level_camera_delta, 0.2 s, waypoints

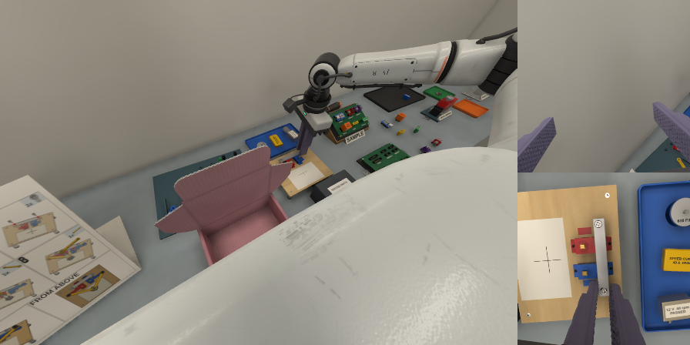R 152 445 423, 0 100 1, -29 -1 96, 15. L -425 -4 68, 11 28 95, 98 13 -15, 128. Base. Head -30 54. Camera 510, 0 81 58, 100 0 0

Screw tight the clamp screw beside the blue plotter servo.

R500500500500446500500 L500500500 B500500500
